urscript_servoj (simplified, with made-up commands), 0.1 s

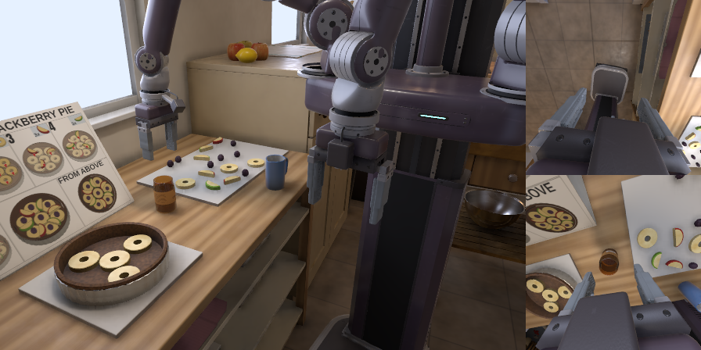R joints 57 56 -6 111 -2 17 30, 278 -532 162, 1 -3 -100, -100 -9 -1, 72. L joints -33 23 32 104 0 22 32, 350 2 213, 0 0 -100, 0 -100 0, 94. Torso joints 842. Base. Camera 849 201 502, -74 -53 -42, -59 81 0
right: servoj([0.9994, 0.9761, -0.1063, 1.9353, -0.0361, 0.3030, 0.5168])
right: rq_move(60)
left: servoj([-0.5693, 0.3963, 0.5587, 1.8079, 0.0042, 0.3777, 0.5650])
left: rq_move(0)
set_torso([0.842])
set_base([0.000, 0.000, 0.0000])

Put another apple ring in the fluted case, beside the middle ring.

right: servoj([1.1006, 1.0413, -0.0715, 1.9089, -0.0727, 0.2382, 0.5392])
left: servoj([-0.5693, 0.3971, 0.5584, 1.8070, 0.0025, 0.3782, 0.5667])
set_base([0.000, 0.000, 0.0002])
